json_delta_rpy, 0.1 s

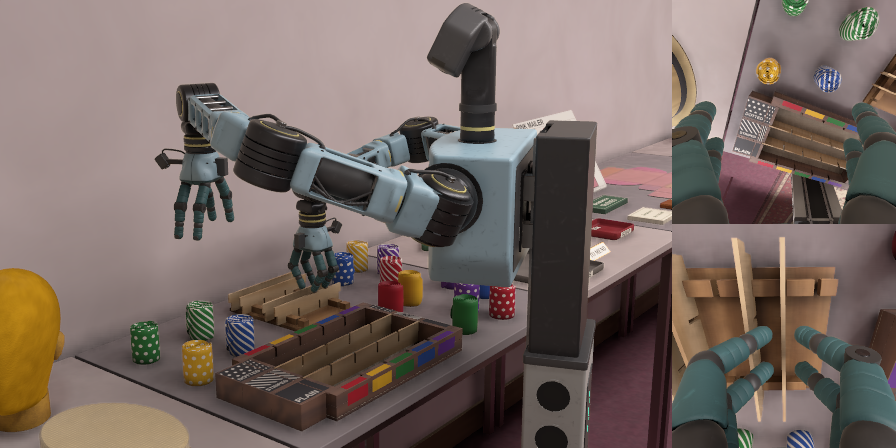R 449 -206 893, 0 0 -100, -93 36 0, 18, tips 19 -18 131, 19 17 131, -19 18 131, -19 -18 131. L 520 155 1117, 0 0 -100, 0 -100 0, 112, tips 19 66 131, 19 -66 131, -19 -66 131, -19 66 131. Base. Camera -239 1597 1536, 32 -91 -25, -94 -33 -2

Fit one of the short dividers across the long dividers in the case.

{"right": {"position": {"x": 0.5, "y": 1.8, "z": -4.1}, "grip": 0.09, "thumb": {"thumb_x": 0.0, "thumb_y": 1.0, "thumb_z": 0.0}, "index": {"index_x": 0.0, "index_y": -1.3, "index_z": 0.0}, "middle": {"middle_x": 0.0, "middle_y": -1.1, "middle_z": 0.0}}}
